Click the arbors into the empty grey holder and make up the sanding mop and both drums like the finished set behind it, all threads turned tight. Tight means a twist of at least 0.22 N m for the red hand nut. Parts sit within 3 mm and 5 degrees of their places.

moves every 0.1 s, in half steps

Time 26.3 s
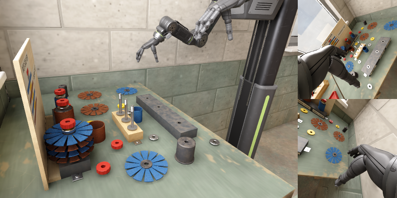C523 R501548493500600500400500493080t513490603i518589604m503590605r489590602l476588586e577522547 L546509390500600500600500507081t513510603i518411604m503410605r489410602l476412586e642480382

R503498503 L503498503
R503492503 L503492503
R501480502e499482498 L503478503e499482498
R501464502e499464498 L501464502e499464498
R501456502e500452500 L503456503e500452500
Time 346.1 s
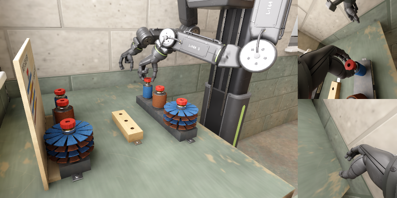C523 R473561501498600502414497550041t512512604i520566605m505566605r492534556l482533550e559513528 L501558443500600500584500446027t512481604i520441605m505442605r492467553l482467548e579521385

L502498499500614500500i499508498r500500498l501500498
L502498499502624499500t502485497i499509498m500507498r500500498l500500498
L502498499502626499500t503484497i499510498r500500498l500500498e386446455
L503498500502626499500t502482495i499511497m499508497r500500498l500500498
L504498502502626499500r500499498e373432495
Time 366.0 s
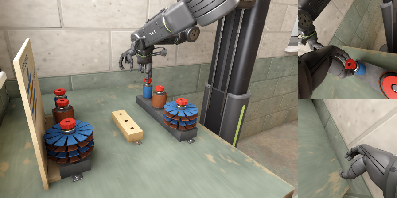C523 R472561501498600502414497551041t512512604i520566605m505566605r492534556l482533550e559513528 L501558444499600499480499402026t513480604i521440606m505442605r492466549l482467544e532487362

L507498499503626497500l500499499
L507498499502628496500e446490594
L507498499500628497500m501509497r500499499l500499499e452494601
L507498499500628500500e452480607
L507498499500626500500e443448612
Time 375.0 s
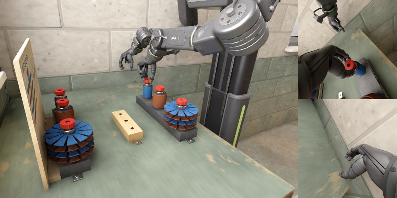C523 R472561500498600502414497550041t512512604i520566605m505566605r492534556l482533550e559513528 L502559444500600499549499413027t511481604i520441605m504442605r492466551l483467546e547499360

L500498497502632499500t503483496i499509498m501509497r500500498l500500498
L502498499502632499500t503482495
L503498500502634499500i498510498r499499498l500499498
L506498500503638497500t501483495i498511497
L506498500503638497500
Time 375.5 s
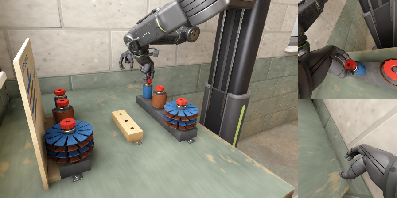C523 R473561501498600502414497551041t512512604i520566605m505566605r492534556l482533550e559513528 L501559444499600499451499413026t513480604i520440606m505441605r492466548l482466544e527487369

L507498499502638499500
L508496501500636500500e441464616
L507496499500610500500r500499500l500499499e445446599
L503496497497566500500
Lt502481495i499508498
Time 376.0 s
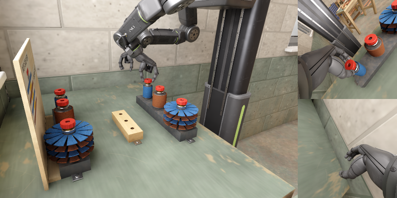C523 R472561501498600502414497550041t512512604i520566605m505566605r492534556l482533550e559513528 L502559444500600500401501484026t512481604i520441605m505443605r492465547l482465543e516480391

hold
Lr500499499
hold
L503498497501474502500t502491498i499504499m500505498e509512474
L504498499501430502500t501500500i500501500m500501500r500501501e536544435
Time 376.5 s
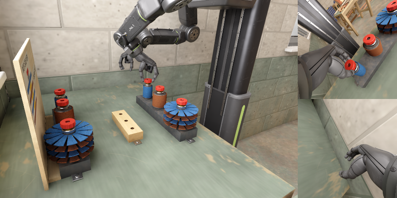C523 R472561501498600502414497551041t512512604i520566605m505566605r492534556l482533550e559513528 L502559444500600500401500486027t511481604i520441605m505442605r492464547l482465542e516480391

L503498497501390502500t501501500i500499500m500499500e559560403
L502498496500370500500t500501500i500498500m500498500
L499498496500362500500t501501500i500497500m500497500
L499498498501362502500t501502500i500497500m500498500
L500498500501362502500m500499499
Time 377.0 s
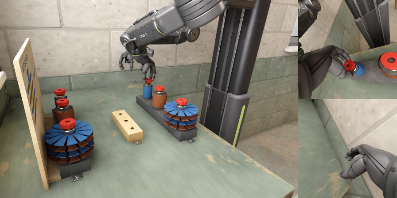C523 R473561500498600502414497550041t512512604i520566605m505566605r492534556l482533550e559513528 L502559443500600499445499417033t511483604i520438605m505438606r492465548l482465542e530489369

L500498500503362503500t500502500m500499499
L503498500504362502500
L504496502504362502500
L503494503505362503500
L501494502504362505500
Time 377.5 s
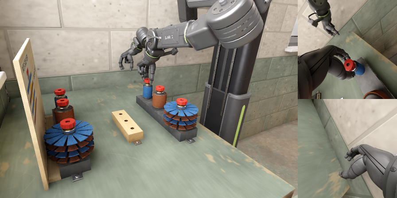C523 R473561500498600502414497550041t512512604i520566605m505566605r492534556l482533550e559513528 L502559443502600499553498415036t512486604i520437605m505437605r492465548l482465542e548500360

L499494498502384506500m500499500r500500503l500501502
L499496496501428504500t501500500r500501503l501502503
Lr500499504l500502505
Lr500501504l500501503
Lr500501504
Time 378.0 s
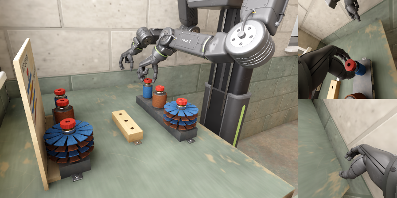C523 R473561501498600502414497550041t512512604i520566605m505566605r492534556l482533550e559513528 L501559443500600500588500452037t512486604i520437605m505436605r492465551l482467546e562511368

Ll500500501
Lt500495500i500505500m500505500r500500502l501500503
hold
Lt500495500i500505500
Lt500496500i499500500m500505500
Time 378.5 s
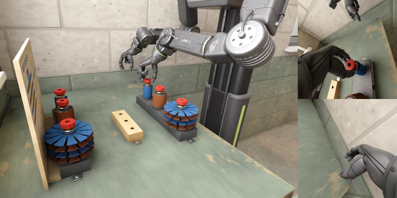C523 R473561501498600502414497550041t512512604i520566605m505566605r492534556l482533550e559513528 L501558443500600500588500453029t512482605i520440606m505441605r492466555l482467550e562512368

Lt500501500
Lt500499500i499502500m501500500
Lt501492499i500506499m500502499r500500499l500500499
Lt501485496i500509498m500505497r500500497l500500498
Lt502481495i499510498m499508497
Ll501500498
L503498503500526500500i498511497m500508497r500500498l501500498
L503500503500570500500r500500498
